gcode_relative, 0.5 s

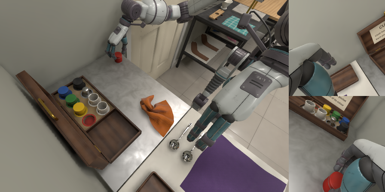R 487 -622 62, 0 0 -100, 100 -9 0, 47, tips 21 25 153, 30 92 155, 6 92 154. L 682 -28 341, 0 0 -100, -100 0 0, 119, tips 22 14 152, 30 -130 154, 6 -130 154. Base. Camera 931 -65 674, -45 -32 -83, -68 73 8

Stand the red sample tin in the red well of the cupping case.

T1 G91 G1 X0.0 Y-0.1 Z-2.7 A0.0 B0.0 C0.0 S26.6
T1 M100 (thumb) 1.1 10.7 -1.7
T1 M100 (index) 0.0 -7.8 -1.8
T1 M100 (middle) 0.0 -3.2 -0.7
